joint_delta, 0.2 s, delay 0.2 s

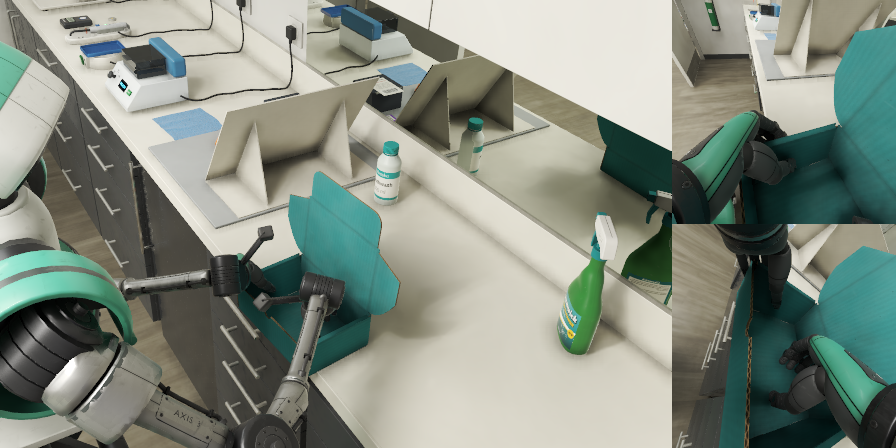R joints 43 30 -55 92 58 -58 -23, 497 -32 18, 10 -3 -99, 42 91 1, 44, tips 15 17 125, 21 77 126, 4 76 126, -13 77 122, -27 78 110. L joints 13 5 -40 104 -40 -105 133, 468 114 39, 64 -3 -77, 4 -100 6, 16, tips 16 -30 124, 21 -62 125, 4 -62 125, -13 -63 121, -28 -62 109. Torso joints 361. Base. Camera -33 -843 956, 47 67 -58, 84 -54 5

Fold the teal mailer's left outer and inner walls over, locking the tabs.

R494498495489499507493499t501501500i500500499m500500500l500500500 L472499557551565534503484t506468486i499513495m501505498r500503500l500501500 B500500500
